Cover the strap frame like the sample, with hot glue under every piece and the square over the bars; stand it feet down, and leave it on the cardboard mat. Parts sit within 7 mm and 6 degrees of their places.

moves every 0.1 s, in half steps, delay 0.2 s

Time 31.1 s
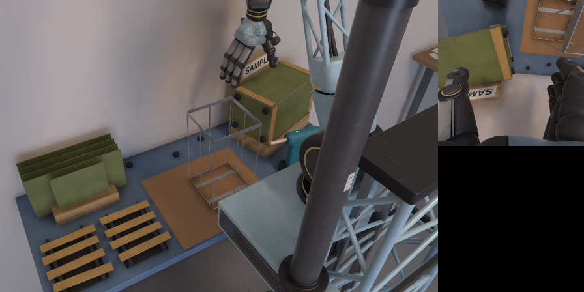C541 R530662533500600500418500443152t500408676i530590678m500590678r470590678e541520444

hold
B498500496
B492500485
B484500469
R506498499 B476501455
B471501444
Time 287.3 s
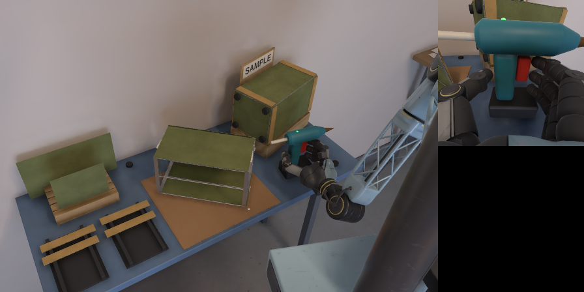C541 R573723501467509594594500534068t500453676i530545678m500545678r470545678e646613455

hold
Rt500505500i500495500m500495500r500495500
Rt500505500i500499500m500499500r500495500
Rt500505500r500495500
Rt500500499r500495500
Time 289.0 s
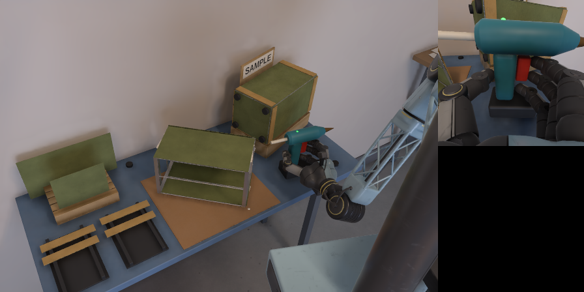C541 R573723501467509594594500534061t500457676i530541678m500541678r470520678e646613455

Rr500494500
Rt500504499i500498500m500498500r500498499
Rt500508498i500496499m500496499r500497498
Rt500512498i500494499m500494499r500496497
Rt500510498i500495499m500495499
Rt500510498i500495499m500495499r500494498
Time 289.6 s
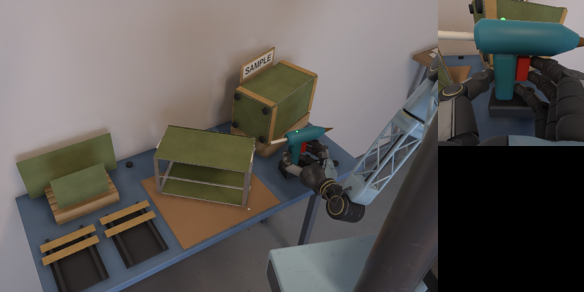C541 R573723501467509594594500534058t500459676i530540678m500540678r470516678e645613455

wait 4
R502500499
hold
R503500501
hold
hold
R500484500
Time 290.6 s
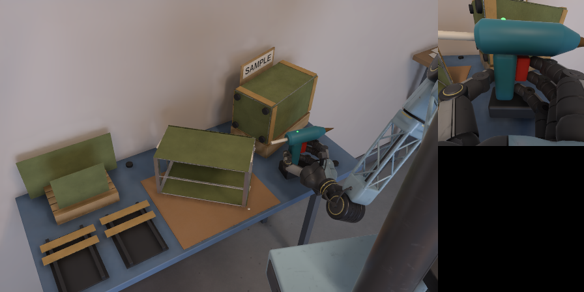C541 R573723501467509594594500534056t500459676i530539678m500539678r470516678e646613455

R502470499501496502500
R504460498505478502500e495446489
R506460495510458502500e497442484
R509456491510446502500e505434478
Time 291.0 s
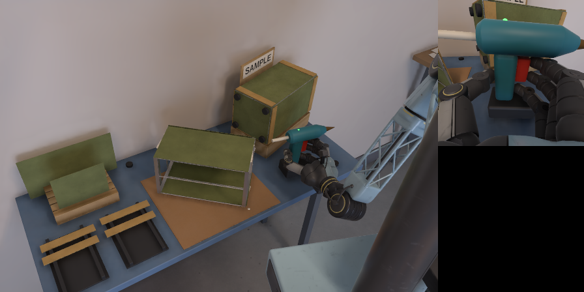C541 R573720501466509594594500534056t500460675i530539678m500539678r470516678e646610454

R516454486507442501500e506430475
R514446478500440500500e494416472
R509438472492440497500
R498424466482442495500e488394453
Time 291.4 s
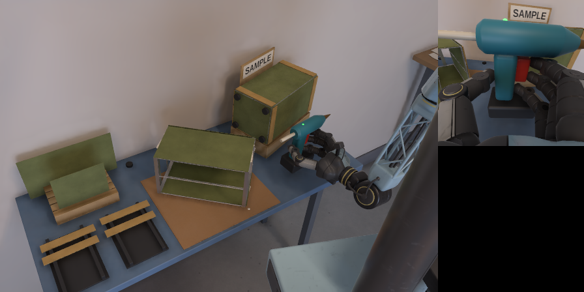C541 R575710498431503572572498569056t500460675i530539678m500539678r470516678e646592448

R488418464475446494500e483390448
R475412463468452492500e476388443
R453408464461458491500e467390441
R433406464455466492500e440398450
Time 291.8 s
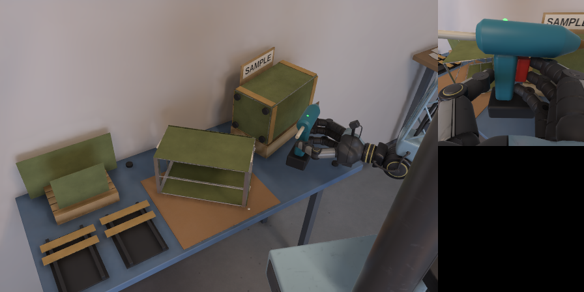C541 R574695490409514538540509591056t500460675i530539678m500539678r470516678e642569438

R417408467450472492500
R401416475448478493500
R392424479447484495500
R388432480450488496500
